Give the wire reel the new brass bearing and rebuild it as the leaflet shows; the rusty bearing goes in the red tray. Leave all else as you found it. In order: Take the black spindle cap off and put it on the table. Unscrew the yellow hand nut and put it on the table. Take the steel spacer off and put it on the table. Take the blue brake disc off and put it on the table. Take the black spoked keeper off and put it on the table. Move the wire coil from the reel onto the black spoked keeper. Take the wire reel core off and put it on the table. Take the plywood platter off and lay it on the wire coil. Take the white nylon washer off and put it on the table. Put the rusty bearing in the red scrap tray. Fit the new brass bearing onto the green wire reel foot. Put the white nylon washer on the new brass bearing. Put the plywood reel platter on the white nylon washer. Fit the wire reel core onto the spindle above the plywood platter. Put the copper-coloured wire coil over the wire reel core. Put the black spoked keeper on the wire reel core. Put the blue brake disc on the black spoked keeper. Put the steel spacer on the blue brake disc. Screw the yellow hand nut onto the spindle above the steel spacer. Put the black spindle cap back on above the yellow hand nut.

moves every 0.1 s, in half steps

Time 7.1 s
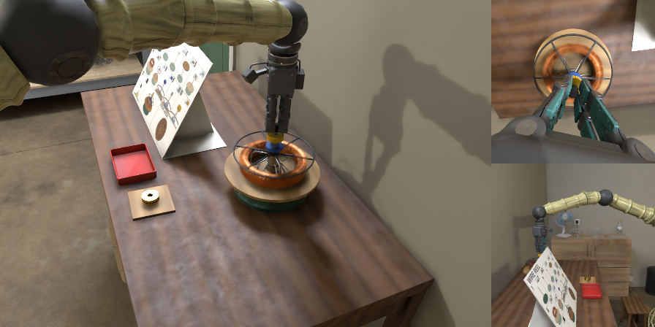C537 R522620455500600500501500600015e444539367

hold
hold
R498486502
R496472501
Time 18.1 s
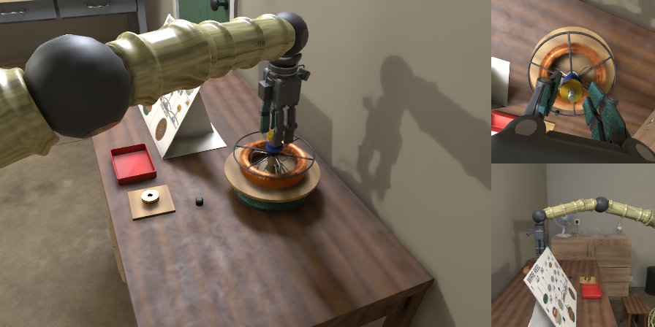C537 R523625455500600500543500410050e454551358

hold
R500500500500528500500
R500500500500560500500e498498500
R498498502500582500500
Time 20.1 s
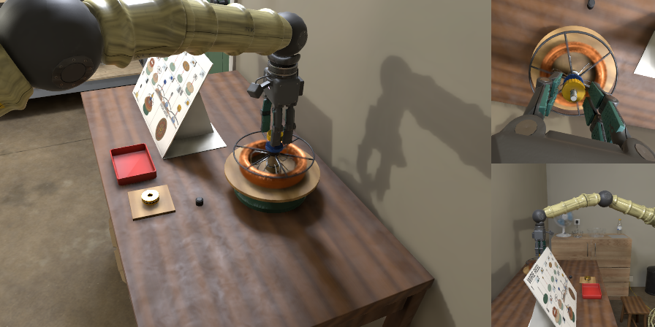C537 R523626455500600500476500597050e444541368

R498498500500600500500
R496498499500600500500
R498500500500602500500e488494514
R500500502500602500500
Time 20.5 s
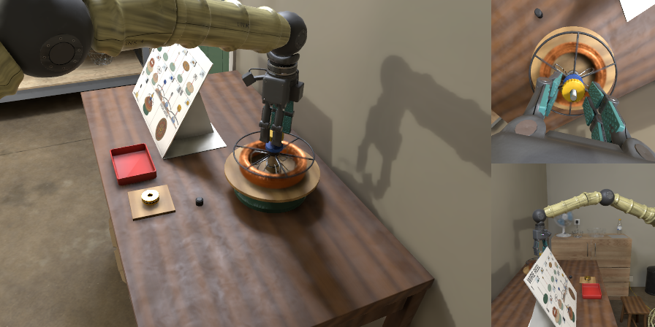C537 R522625455500600500552500586050e441539372

R500500500500602500500
R498498500500602500500
R498498502500600500500
R500498500500586500500
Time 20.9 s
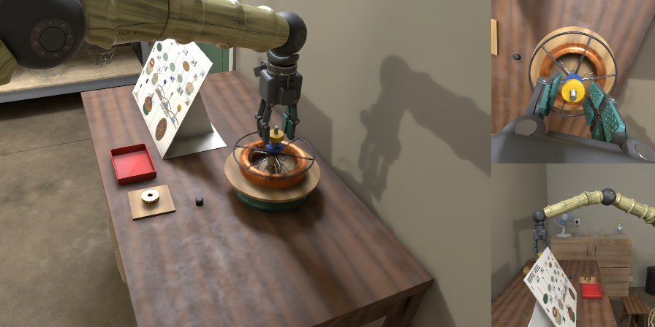C537 R522625455500600500597500524050e437538376

R500500500500568500500
R500498500500538500500
hold
hold
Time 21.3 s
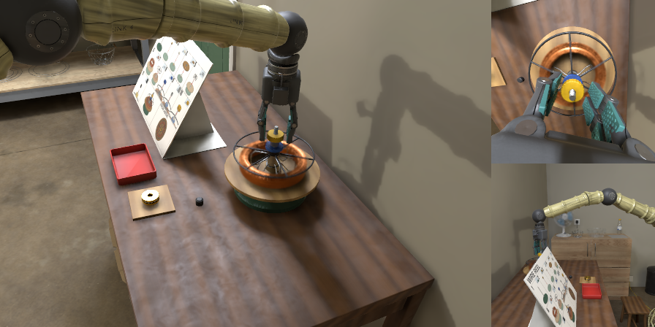C537 R523625455500600500600500492050e436538378

R498500500500500500476
hold
hold
hold
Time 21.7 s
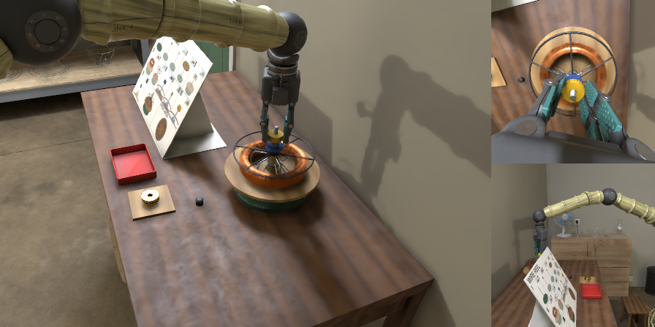C537 R522626455499600500600501492036e436538378

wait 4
R502498500
hold
hold
R502498500500472498500e508498487
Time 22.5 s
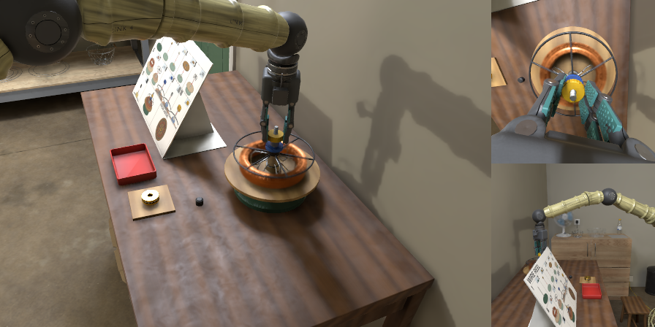C537 R522626455499600499600501495035e436538378

R502498500500440498500
R502498500500418498500
R502498500500404498500
R502498500500398500500
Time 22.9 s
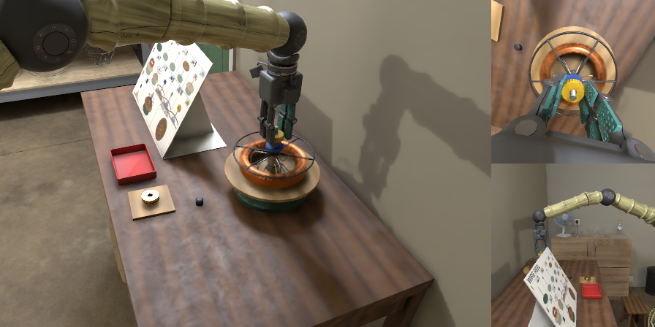C537 R522626455500600499582501557035e439538375

R502498500500398500500
R502498500502398498500
R502498498502398500500e520506477
R502498498500396500500
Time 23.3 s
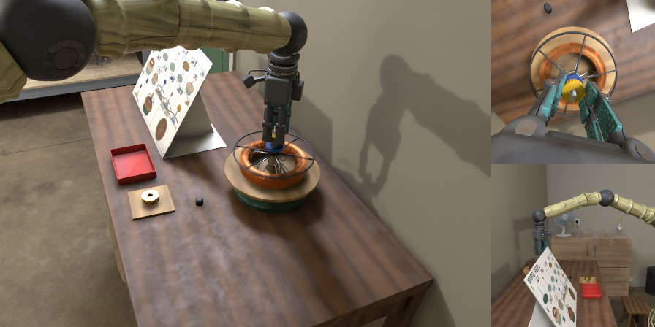C537 R522625455499600500519501598035e442540371

R502498498500396498500
R502498500500398498500
R502498500500398500500e517514478
R502498498500396500500
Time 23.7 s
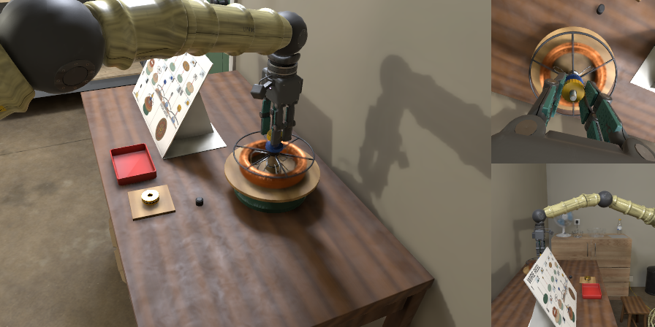C537 R522625455499600500444500583035e446542367

R502498498500396498500
R502498498500398498500
R502498498500398500500
R502498498500396500500
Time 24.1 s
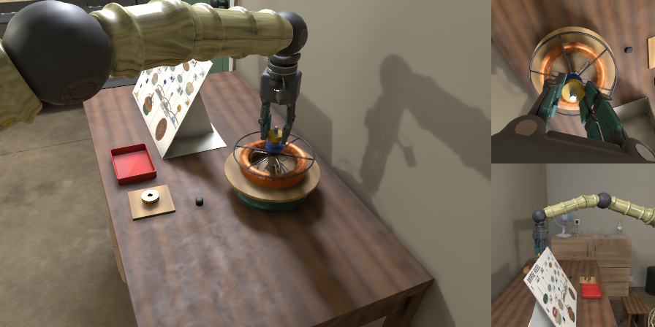C537 R522625456500600500402500518035e448544364

R502498498500396498500
R502498498500398498500e517514482
R502498498500398500500
R502498498500398500500
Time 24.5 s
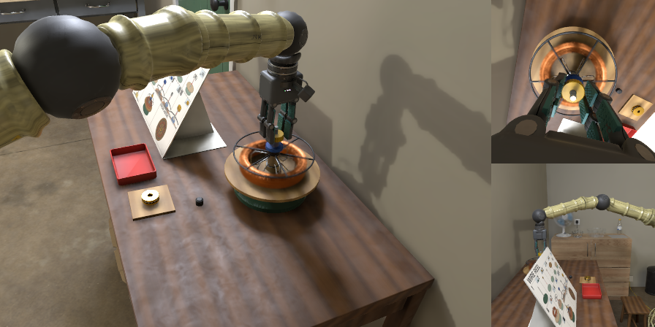C537 R522625456499600500418499443035e451547361

R502498498500398498500
R502500498500398498500
R503500496500396500500
R502500498500396498500
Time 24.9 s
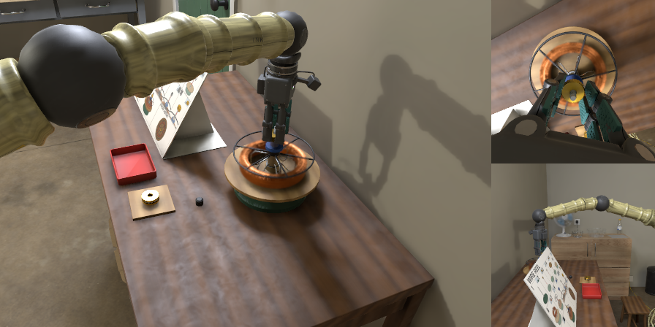C537 R522625456500600500482500402035e453549360

R502500498500400498500e512514486
R502500498500412500500
R503500496500432500515
R502500498500462498500
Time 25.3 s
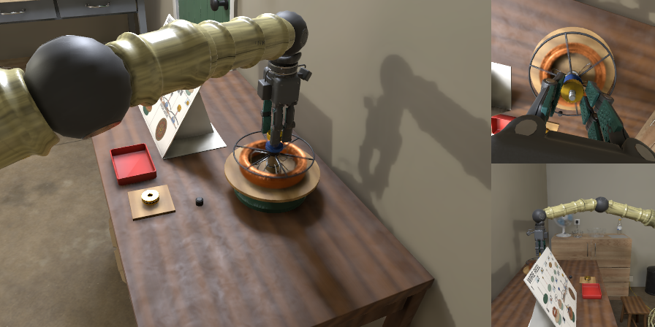C537 R523625455500600500539500408047e454551358

R500500500500486500500
R498498502
hold
hold
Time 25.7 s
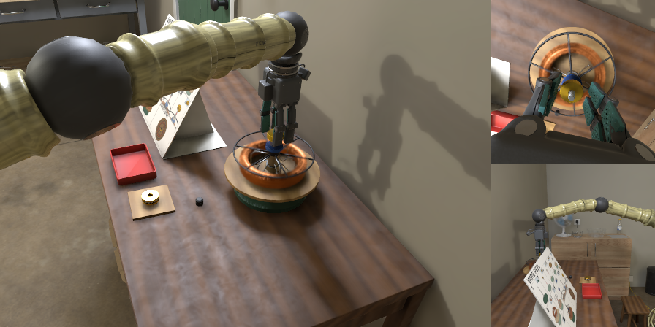C537 R523625455500600500542500409050e455551358

hold
hold
R500500500500528500500
R500498500500560500500
R498498500500582500500
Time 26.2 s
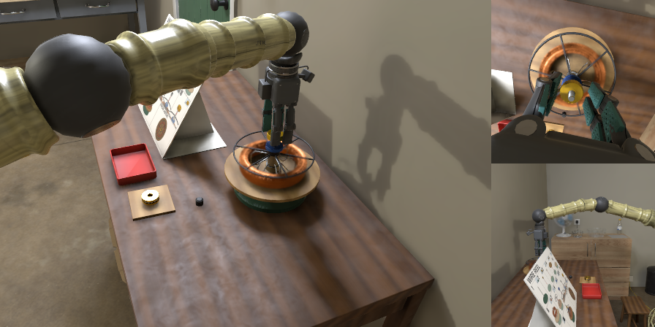C537 R523625455500600500521500402050e454551358

R498500500500594500500
R498500500500598500500e493490503
R500498500500602500500
R500498502500602500500
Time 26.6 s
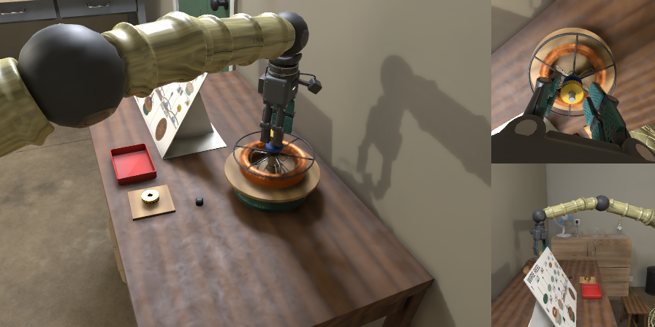C537 R523625455499600500448500414050e452548360

R498496502500600498500
R498498500500600500500e493490505
R498498498500602500500
R500500500500602500500
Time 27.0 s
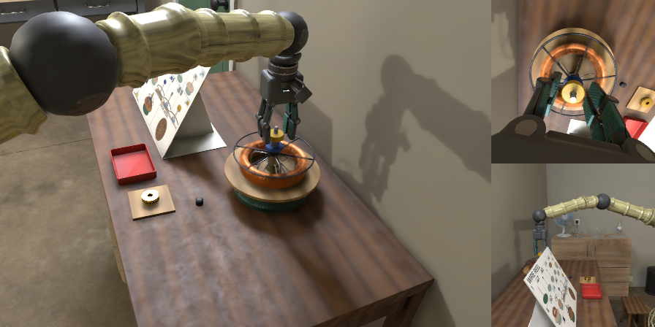C537 R523625455500600500403500475050e450545362

R500498502500600500500
R498498502500600500500
R498498500500602500500e491492509
R498500500500602500500
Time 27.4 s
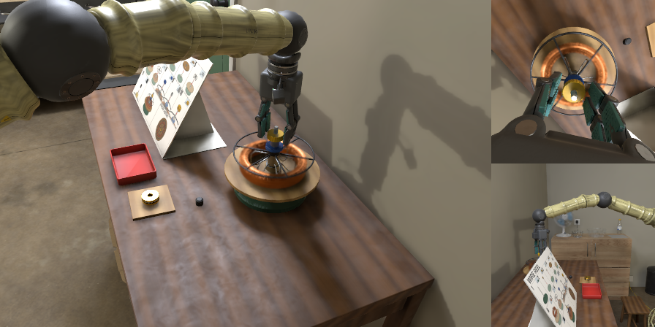C537 R523625455500600500414500551050e448543365

R500500500500600500500
R500498502500600500500
R498496502500602500500
R498498500502602500500
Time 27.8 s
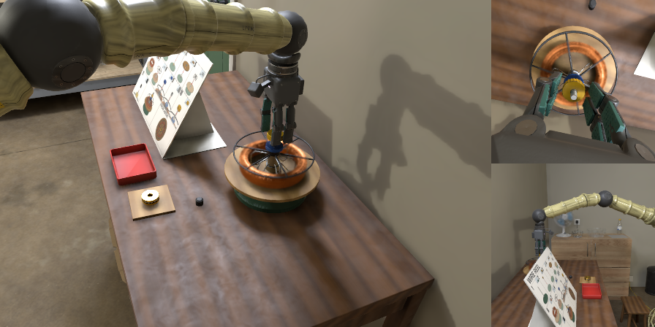C537 R523625455500600500475500597050e444541368

R500500500502600500500e490492511
R500500500500600500500
R500500500500602500500
R498498502500602500500
